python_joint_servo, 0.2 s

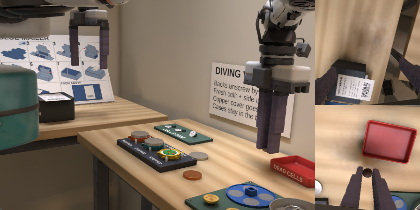R joints 97 64 -104 93 -87 83 -126, 473 -387 63, 0 0 -100, -43 -90 0, 19. L joints 101 40 -91 82 98 -98 43, 526 234 180, 0 0 -100, 0 -100 0, 128. Torso joints 341. Base. Camera -191 -619 277, 77 61 -20, 62 -78 3
right.servo_j([1.693, 1.117, -1.810, 1.621, -1.518, 1.441, -2.207])
right.gripper.move(0.019)
left.servo_j([1.771, 0.691, -1.583, 1.438, 1.710, -1.706, 0.757])
left.gripper.move(0.128)
torso.move(0.341)
base.move(0.000, 0.000, 0.000)

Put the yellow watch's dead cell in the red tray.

right.servo_j([1.671, 1.106, -1.808, 1.490, -1.517, 1.426, -2.308])
right.gripper.move(0.018)
left.servo_j([1.771, 0.691, -1.583, 1.436, 1.710, -1.706, 0.756])
